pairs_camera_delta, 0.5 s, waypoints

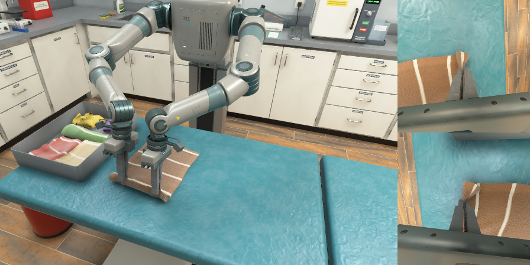R -282 166 960, -9 92 39, 38 -33 86, 5. L -150 202 913, -8 92 39, -33 34 -88, 5. Base. Camera 724, 3 -83 -56

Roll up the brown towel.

R: position x=+2 y=-13 z=-5 rotation rx=-14.7 ry=-8.0 rz=+2.4 grip=+1 | L: position x=+3 y=-15 z=+1 rotation rx=-14.8 ry=-4.7 rz=+3.7 grip=+1 | base forward=+0 left=+0 turn_left=+0.0
